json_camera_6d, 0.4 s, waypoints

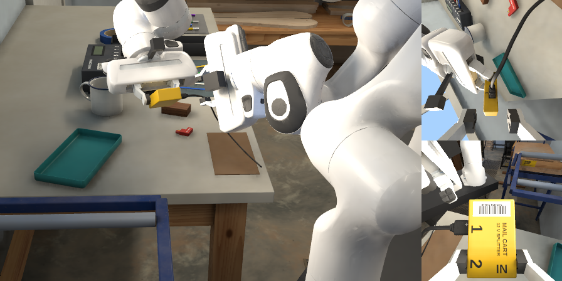R -109 -94 1296, 33 78 -53, -92 14 -36, 50. L -14 -106 1241, -75 19 63, 18 98 -8, 36. Camera 684, 4 -88 -47
{"right": {"position": [-0.109, -0.094, 1.296], "rotation": [0.203, -0.609, -0.767, -0.923, 0.144, -0.358], "gripper": 0.050}, "left": {"position": [-0.014, -0.106, 1.241], "rotation": [0.635, -0.053, 0.770, 0.180, 0.980, -0.082], "gripper": 0.036}}

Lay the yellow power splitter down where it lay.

{"right": {"position": [-0.109, -0.092, 1.296], "rotation": [0.202, -0.609, -0.767, -0.923, 0.144, -0.358], "gripper": 0.040}, "left": {"position": [-0.013, -0.107, 1.242], "rotation": [0.635, -0.053, 0.770, 0.180, 0.980, -0.082], "gripper": 0.036}}
